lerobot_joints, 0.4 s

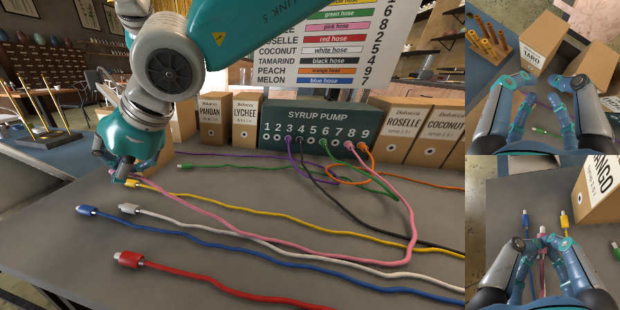R joints 102 6 -101 81 -104 24 -4, 401 222 97, 17 64 -75, 49 -72 -50, 6, tips 0 -3 120, 6 0 122, 0 16 122, -16 0 122. L joints 104 54 -100 99 -124 65 62, 627 225 236, 73 17 -66, 67 -38 64, 25, tips 0 19 123, 19 0 123, 0 -19 123, -20 0 124. Torso joints 445. Base. Head 4 27. Camera 168 7 247, 88 7 -46, 7 -100 0
{"right_j1.pos": 102.4, "right_j2.pos": 5.6, "right_j3.pos": -101.0, "right_j4.pos": 81.3, "right_j5.pos": -103.9, "right_j6.pos": 23.6, "right_j7.pos": -4.4, "right_grip.pos": 5, "right_thumb_x.pos": 0.0, "right_thumb_y.pos": -2.9, "right_thumb_z.pos": 120.4, "right_index_x.pos": 5.8, "right_index_y.pos": 0.0, "right_index_z.pos": 122.5, "right_middle_x.pos": 0.0, "right_middle_y.pos": 16.5, "right_middle_z.pos": 121.9, "right_ring_x.pos": -16.3, "right_ring_y.pos": 0.0, "right_ring_z.pos": 122.0, "left_j1.pos": 103.5, "left_j2.pos": 53.6, "left_j3.pos": -99.8, "left_j4.pos": 99.0, "left_j5.pos": -124.5, "left_j6.pos": 65.3, "left_j7.pos": 62.5, "left_grip.pos": 20, "left_thumb_x.pos": 0.0, "left_thumb_y.pos": 19.3, "left_thumb_z.pos": 122.9, "left_index_x.pos": 19.4, "left_index_y.pos": 0.0, "left_index_z.pos": 123.2, "left_middle_x.pos": 0.0, "left_middle_y.pos": -19.5, "left_middle_z.pos": 123.5, "left_ring_x.pos": -19.6, "left_ring_y.pos": 0.0, "left_ring_z.pos": 123.5, "t1.pos": 445.5, "forward.pos": 0.0, "left.pos": 0.0, "turn_left.pos": 0.0, "pan.pos": 4.3, "tilt.pos": 27.4}

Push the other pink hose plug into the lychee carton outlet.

{"right_j1.pos": 100.0, "right_j2.pos": 12.1, "right_j3.pos": -95.1, "right_j4.pos": 95.5, "right_j5.pos": -126.8, "right_j6.pos": 36.6, "right_j7.pos": 29.4, "right_grip.pos": 0, "right_thumb_x.pos": 0.0, "right_thumb_y.pos": 19.3, "right_thumb_z.pos": 101.9, "right_index_x.pos": -29.8, "right_index_y.pos": 0.0, "right_index_z.pos": 87.9, "right_middle_x.pos": 0.0, "right_middle_y.pos": -19.1, "right_middle_z.pos": 93.4, "right_ring_x.pos": 18.3, "right_ring_y.pos": 0.0, "right_ring_z.pos": 94.5, "left_j1.pos": 103.5, "left_j2.pos": 53.5, "left_j3.pos": -99.9, "left_j4.pos": 98.9, "left_j5.pos": -124.5, "left_j6.pos": 65.2, "left_j7.pos": 62.5, "left_grip.pos": 20, "left_thumb_x.pos": 0.0, "left_thumb_y.pos": 18.9, "left_thumb_z.pos": 123.1, "left_index_x.pos": 19.4, "left_index_y.pos": 0.0, "left_index_z.pos": 123.3, "left_middle_x.pos": 0.0, "left_middle_y.pos": -19.7, "left_middle_z.pos": 123.7, "left_ring_x.pos": -19.5, "left_ring_y.pos": 0.0, "left_ring_z.pos": 123.6, "t1.pos": 446.2, "forward.pos": 0.0, "left.pos": 0.0, "turn_left.pos": 0.0, "pan.pos": 4.3, "tilt.pos": 27.4}
